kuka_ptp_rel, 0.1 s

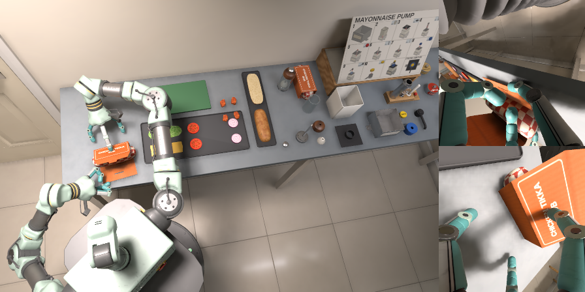R joints 99 45 -108 78 -93 122 77, 450 -273 47, -52 27 -81, 4 96 29, 129, tips 0 -72 147, 64 37 146, -62 36 146. L joints 50 8 -56 119 -141 105 133, 323 -140 16, -18 -65 -74, 20 71 -67, 9, tips 0 0 147, 16 -10 108, -17 -10 108. Torso joints 249. Base. Camera -150 -101 1374, 17 -32 -93, -75 -65 9

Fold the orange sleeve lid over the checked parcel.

R: PTP_REL {A1 -0.17, A2 0.59, A3 0.64, A4 2.28, A5 0.52, A6 -0.40, A7 2.11}
R: GRIP(129.7)
L: GRIP(9.7)
